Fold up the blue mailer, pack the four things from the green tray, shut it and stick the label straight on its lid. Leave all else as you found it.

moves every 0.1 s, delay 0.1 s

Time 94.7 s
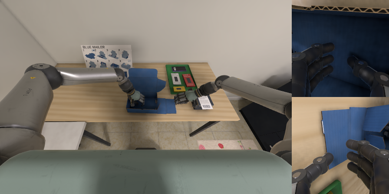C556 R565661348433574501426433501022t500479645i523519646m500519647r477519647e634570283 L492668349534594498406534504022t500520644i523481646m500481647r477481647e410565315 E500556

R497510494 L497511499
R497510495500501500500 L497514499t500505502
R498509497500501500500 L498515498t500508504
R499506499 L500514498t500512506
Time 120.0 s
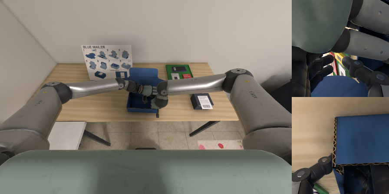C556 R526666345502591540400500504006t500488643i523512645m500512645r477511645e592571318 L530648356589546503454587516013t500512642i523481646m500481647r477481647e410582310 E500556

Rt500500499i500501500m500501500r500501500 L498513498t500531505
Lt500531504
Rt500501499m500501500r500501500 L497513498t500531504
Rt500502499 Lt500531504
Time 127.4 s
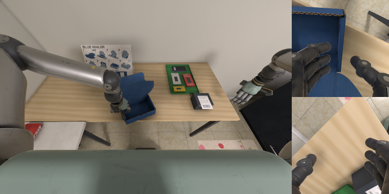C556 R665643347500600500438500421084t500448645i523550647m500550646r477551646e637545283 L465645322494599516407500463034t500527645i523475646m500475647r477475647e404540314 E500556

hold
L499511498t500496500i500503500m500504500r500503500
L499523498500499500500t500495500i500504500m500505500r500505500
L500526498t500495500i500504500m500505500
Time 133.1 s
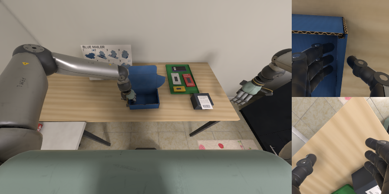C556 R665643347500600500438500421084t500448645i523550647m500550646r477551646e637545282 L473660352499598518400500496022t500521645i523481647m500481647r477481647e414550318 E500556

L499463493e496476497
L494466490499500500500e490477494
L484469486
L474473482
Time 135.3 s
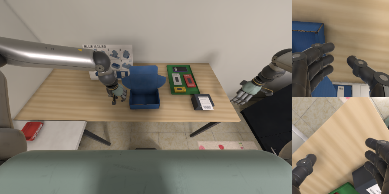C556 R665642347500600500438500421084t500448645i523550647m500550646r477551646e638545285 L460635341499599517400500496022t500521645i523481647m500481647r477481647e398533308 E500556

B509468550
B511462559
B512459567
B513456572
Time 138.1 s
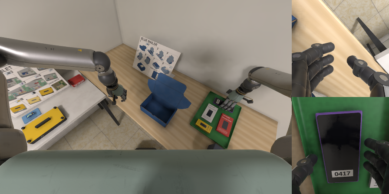C556 R661667348498600498438497422081t500450645i523548647m500549646r477549646e631559291 L460635341499599517400500496022t500521645i523481647m500481647r477481647e397533308 E500556

Rt500499500
hold
hold
Rt500501500i500496500m500496500r500496500
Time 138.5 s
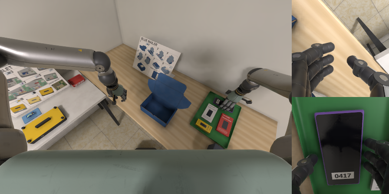C556 R661669349499600499438499422080t500451645i523548647m500549646r477549646e631560291 L460636341499599517400500496022t500521645i523481647m500481647r477481647e397534308 E500556

R499501498500500499500t500504500i500495500m500495500r500494500
Ri500495500m500495500
Ri500495500m500494500r500494500
Rt500503500i500495500
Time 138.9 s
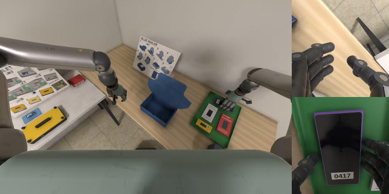C556 R661669348499600499437499422076t500452645i523546646m500546646r477547646e632560290 L460636341499599517400500496022t500521645i523481647m500481647r477481647e397534308 E500556

Ri500495500m500494500r500494500
Rt500503500i500495500
Rt500505500i500495500m500495500r500494500
Rt500505500i500495500m500495500
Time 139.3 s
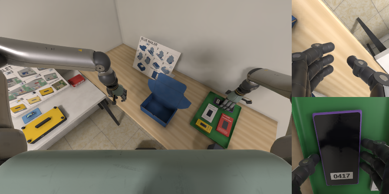C556 R661669348499600499437499422070t500454645i523542646m500542646r477542646e632560290 L460636341499599517400500496022t500521645i523481647m500481647r477481647e397534308 E500556

Rt500505500i500495500m500495500r500495500
Rt500501500i500499500m500499500r500499500
Rt500506500i500497500m500497500r500497500
Rt500512499i500495500m500495500r500495500
R500500499t500515499i500493500m500493500r500493500
R500495499
R500486499t500514499i500491500m500491500r500491500
R499468499i500491499m500491499
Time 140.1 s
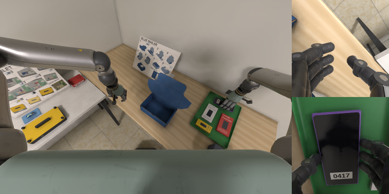C556 R661668348499600499438499422065t500457645i523540647m500540647r477540646e631559290 L460636341499599517400500496022t500521645i523481647m500481647r477481647e397533308 E500556

R498454497
R491449492
R482453486
R469469478
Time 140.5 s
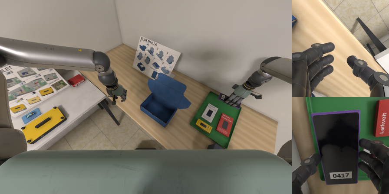C556 R659650346500600500438499422065t500456645i523539647m500539646r477539647e637550283 L460635341499599517400500496022t500521645i523481647m500481647r477481647e397533308 E500556

R459486471500500500500
R454496468
R453499467
R453499468
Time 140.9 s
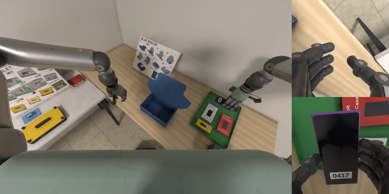C556 R641644334500600500438500422065t500456645i523539647m500539646r477539647e644547268 L460635341499599517400500496022t500521645i523481647m500481647r477481647e397533308 E500556

R453499468500500501500
R453499468
R453500467
R454500468
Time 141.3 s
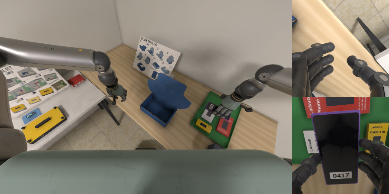C556 R621644321500600500438500422065t500456645i523539647m500539646r477539647e647549258 L460635341499599517400500496022t500521645i523481647m500481647r477481647e397533308 E500556

R454499468
R453499468
R453500469500499501500
R451499474e495497522
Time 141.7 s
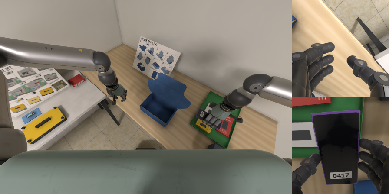C556 R604645309500600500438500422065t500456645i523539647m500539646r477539647e648550257 L460635341499599517400500496022t500521645i523481647m500481647r477481647e397534308 E500556

R448499479e489494537 Le502499501
R447499489500500500500e481494553
R446499498e473495562
R445498505e464496565
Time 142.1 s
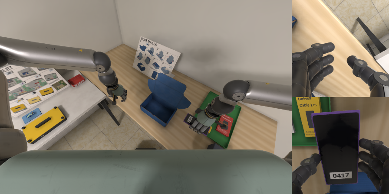C556 R579645301501600500438501421065t500456645i523539647m500539646r477539647e643549272 L460636341499599517400500496022t500521645i523481647m500481647r477481647e397533309 E500556

R446498511e458496562
R450498519e457493554
R454497527e455487546
R456497532e455487539
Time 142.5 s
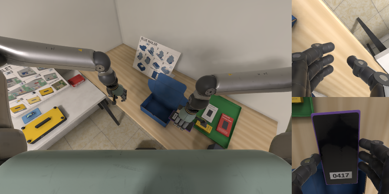C556 R559645306500600500438500421065t500456645i523539647m500539646r477539647e625546298 L460636341499599517400500496022t500521645i523481647m500481647r477481647e398533308 E500556

R458497534e457490532
R459500535
R461504536
R468513532
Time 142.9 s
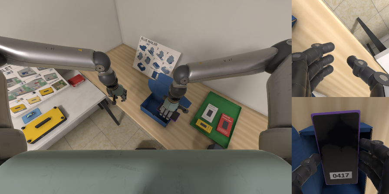C556 R538645323500600500438500421065t500456645i523539647m500539646r477539647e605542313 L460636341499599517400500496022t500521645i523481647m500481647r477481647e398533308 E500556

R475522528
R487531516
R497537505
R502536500
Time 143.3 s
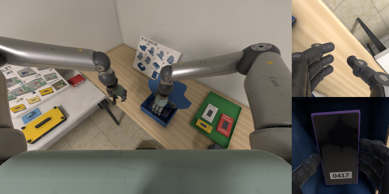C556 R529656333500600499438500421065t500456645i523539647m500539646r477539647e593549319 L460636341499599517400500496022t500521645i523481647m500481647r477481647e398533308 E500556

R503530499
R502521499
R501513499
R500505499
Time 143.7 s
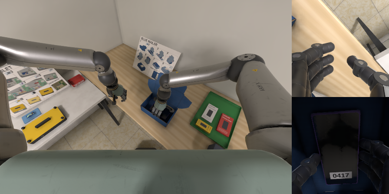C556 R529668333500600500438500421065t500456645i523539647m500539646r477539647e590558320 L460635341499599517400500496022t500521645i523481647m500481647r477481647e398533308 E500556

hold
hold
R500499499
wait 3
Rt500509500i500496500m500496500r500496500
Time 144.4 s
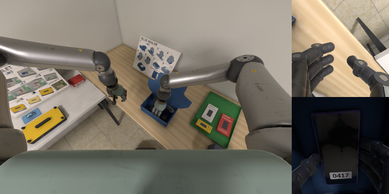C556 R530669333500600500438500421065t500456645i523539646m500539646r477539647e591559320 L460636341499599517400500496022t500521645i523481647m500481647r477481647e398533308 E500556

Rt500502500i500499500m500499500r500499500
Rt500499500i500501500m500501500r500501500
hold
Ri500501500m500501500r500501500
Rt500499500i500502500m500502500r500502500
Rt500496500i500505500m500504500r500505500
Rt500494500i500508500m500507500r500509500
Rt500494500i500506500r500507500
Rt500495499r500504500
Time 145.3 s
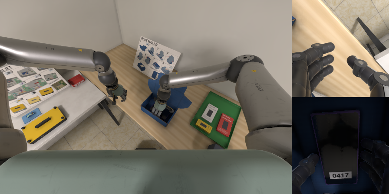C556 R529669333500600500438500421074t500452645i523544647m500543647r477544647e590559320 L460636341499599517400500496022t500521645i523481647m500481647r477481647e398533308 E500556

Rt500496499
hold
R501495500
R501482500500499500500
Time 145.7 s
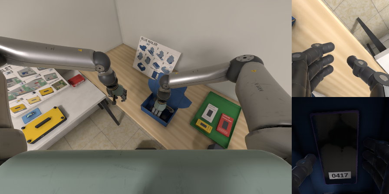C556 R529669333500600500438500421082t500447645i523547647m500547647r477547647e590559320 L460636341499599517400500496022t500521645i523481647m500481647r477481647e398533308 E500556

R501469500t500499500
R501458499500499500500t500502500
R504456494t500504500
R512463484
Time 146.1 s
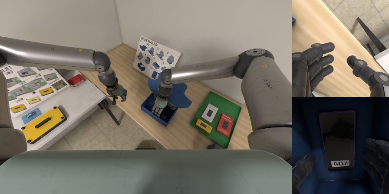C556 R530660333500600500439500421083t500446645i523547647m500547647r477547647e593552319 L460636341499599517400500496022t500521645i523481647m500481647r477481647e398533308 E500556

R523473475e525482488
R532484468e533488483
R537493464e537496479
R540498465e539501475
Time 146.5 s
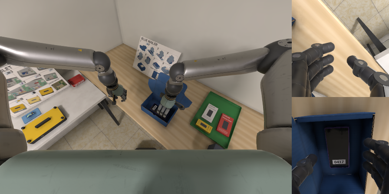C556 R539644324500600501439500420079t500450644i523547647m500547647r477547647e605543314 L460635341499599517400500496022t500521645i523481647m500481647r477481647e398533308 E500556

R541500467e540502471
R542502467e541503466
R540502471500502500500
R535501481500506500500
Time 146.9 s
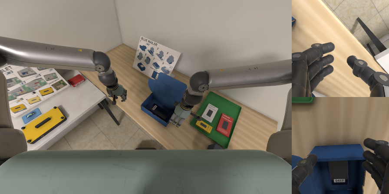C556 R554645311500600500439500420079t500450644i523547647m500547647r477547647e622544301 L460636341499599517400500496022t500521645i523481647m500481647r477481647e397533308 E500556

R530500492499511500500
R526500499499515500500
R523500504500517499500
R522500507500518499500
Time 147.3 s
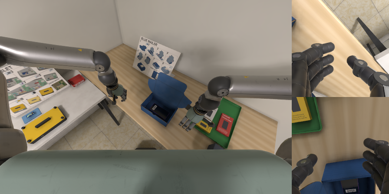C556 R570645305499600500428499431079t500450644i523547647m500547647r477547647e635546286 L460635341499599517400500496022t500521645i523481647m500481647r477481647e397533308 E500556

R522500508500518500500
R522500508500518500500
R522500507500518500500
R522500508500518500500
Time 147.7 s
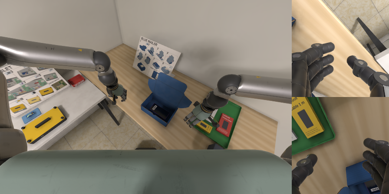C556 R579645308500600500413500450079t500450644i523547647m500547647r477547647e640547277 L460635341499599517400500496022t500521645i523481647m500481647r477481647e397533308 E500556

R522500508500518499500e506498488
R522500508501518499500e505498489
R521499508501518500500
R522500508500518500500
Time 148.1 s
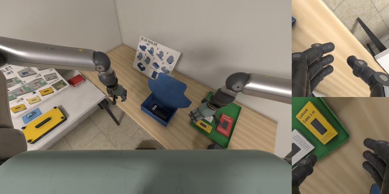C556 R591646312500600500402500479079t500450644i523547647m500547647r477547647e643548271 L460636341499599517400500496022t500521645i523481647m500481647r477481647e397533308 E500556

R522500508500518500500
R522500508500518500500
R522500508500518500500
R521499508500518499500
